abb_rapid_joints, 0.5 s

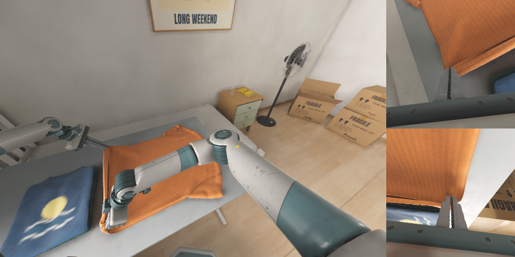R joints 74 -18 -106 98 72 -50 1, 251 354 43, -25 46 -85, -88 -48 -1, 5. L joints 69 78 -85 81 113 -53 -91, 601 585 79, 36 -35 -86, -93 -21 -30, 3. Torso joints 665. Base. Camera 139 13 660, 76 7 -65, 9 -100 0
T_ROB_R: MoveAbsJ [73.7,-18.5,-105.8,97.7,71.9,-50.3,1.1], vmax, fine, tool0;
T_ROB_R: g_MoveTo 4.6;
T_ROB_L: MoveAbsJ [68.5,78.5,-84.5,80.7,113.0,-53.1,-90.6], vmax, fine, tool0;
T_ROB_L: g_MoveTo 3.3;
Set_torso [665.2];
Set_base [0.0,0.0,0.0];

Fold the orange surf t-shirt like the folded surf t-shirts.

T_ROB_R: MoveAbsJ [73.7,-18.5,-105.8,97.7,72.1,-50.2,0.9], vmax, fine, tool0;
T_ROB_R: g_MoveTo 2.8;
T_ROB_L: MoveAbsJ [59.0,76.8,-81.9,69.7,128.7,-50.3,-113.9], vmax, fine, tool0;
T_ROB_L: g_MoveTo 2.5;
Set_base [0.0,0.1,0.0];
